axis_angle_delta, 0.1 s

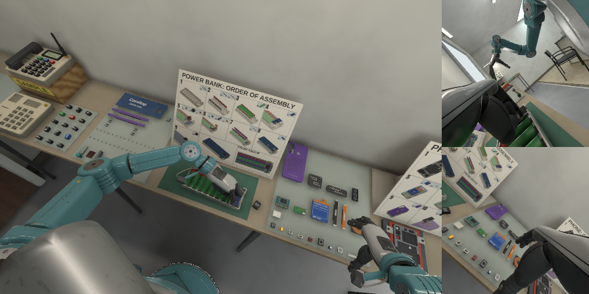R 399 -430 1007, 0 0 -100, 100 0 0, 96, tips 15 -12 123, 21 106 124, 4 106 125. L 444 -91 893, -19 -46 -87, 16 86 -49, 0, tips 21 -44 80, 17 -48 125, 6 -43 75. Base. Camera 202 -95 1620, 50 13 -86, 33 -94 5

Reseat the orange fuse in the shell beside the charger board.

right position: 0.0 0.0 0.0; thumb: 0.0 0.0 0.0
left position: -0.1 -0.2 -0.1; thumb: 0.0 0.0 0.0; index: 0.0 0.1 0.0; middle: 0.0 0.0 0.0
base: 0.0 0.0 0.0
